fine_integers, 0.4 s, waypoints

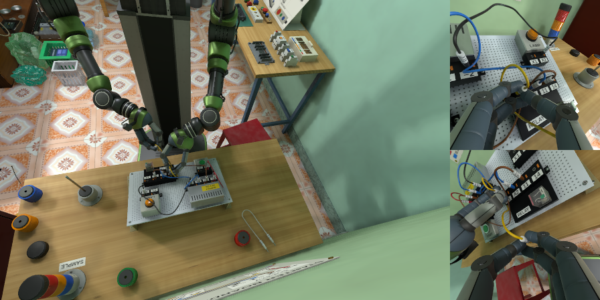R 292 -11 79, 59 48 -65, 3 -82 -57, 0, tips 0 -7 145, 12 8 146, -12 0 143. L 403 43 90, 79 -38 -49, -36 -92 13, 0, tips 0 2 141, 12 -11 147, -12 0 142. Base. Camera 733 119 801, -49 16 -86, 9 99 13
29211,-1073,7854,-24115,2134,-8067,0,0,-692,14466,1151,835,14629,-1152,13,14347,40279,4298,8986,24550,-3674,13882,0,0,205,14120,1151,-1094,14690,-1152,-12,14204,0,0,0

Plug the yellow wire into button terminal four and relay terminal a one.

29220,-1087,7858,-24121,2136,-8057,0,0,581,13902,1152,-1300,13473,-1151,-547,13964,40575,4557,8463,24624,-3637,13731,40,0,-2081,12602,1151,1528,13288,-1151,1322,13411,10,4,0
